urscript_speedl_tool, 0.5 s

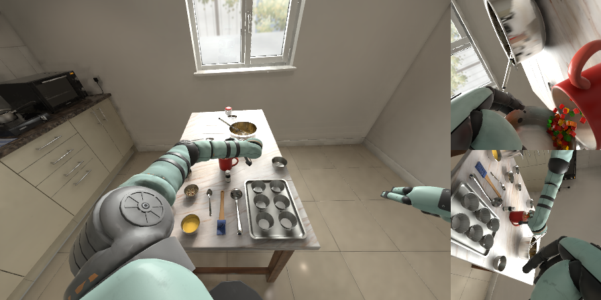R 354 298 172, 37 79 49, -80 0 60, 31, tips 13 10 104, 13 69 105, 5 37 62. L -32 487 632, -88 43 21, -23 1 -97, 76, tips 14 7 104, 17 -82 105, 3 -79 106. Head 46 36. Camera 1433, -3 63 78, 100 6 0

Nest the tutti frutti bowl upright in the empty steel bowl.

speedl(in_tool([0.000, 0.000, 0.000, 0.00, 0.00, 0.00]), a=5) # right
rq_move(158) # right
set_thumb([0.000, 0.000, 0.000]) # right
set_index([0.000, 0.000, 0.000]) # right
set_middle([0.000, 0.000, 0.000]) # right
speedl(in_tool([0.013, 0.002, -0.014, 0.01, -0.43, -0.02]), a=5) # left
rq_move(63) # left
set_thumb([0.000, 0.000, 0.000]) # left
set_index([0.000, 0.000, 0.000]) # left
set_middle([0.000, 0.000, 0.000]) # left
set_head([0.00, 0.00])
